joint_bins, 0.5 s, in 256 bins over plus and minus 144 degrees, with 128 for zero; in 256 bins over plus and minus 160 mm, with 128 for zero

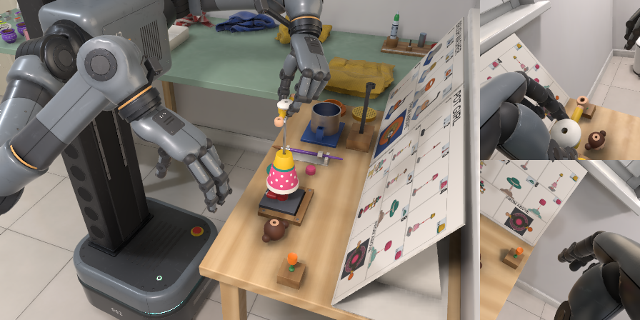R joints 17 62 12 129 61 -99 32, 507 -351 238, 0 0 -100, 100 0 0, 96, tips 17 -13 122, 29 106 123, 6 107 125, -18 107 121. L joints 81 45 -56 102 85 -62 45, 570 -89 258, -22 -30 -93, -80 60 -1, 15, tips 17 -24 123, 25 -67 125, 6 -45 64, -14 -43 56. Torso joints 512. Base. Camera 836 -779 680, -39 70 -60, 88 47 -3

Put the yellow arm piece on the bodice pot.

128 128 128 128 128 128 128 255 128 128 128 128 128 128 128 128 128 128 128 128 128 127 128 126 130 127 127 0 128 128 128 128 128 128 128 128 128 128 128 128 128 128 128 128
